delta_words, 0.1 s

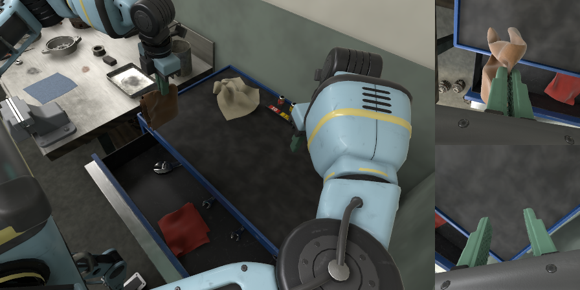R 206 439 358, -2 99 10, 98 1 18, 40. L -144 439 553, -7 99 8, 67 10 -74, 4. Base. Camera 761, 1 78 63, 100 -1 0

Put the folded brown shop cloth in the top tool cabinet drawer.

R right 0 L left 27 up 1 near 12 tipaway 0 close 3 B500500500
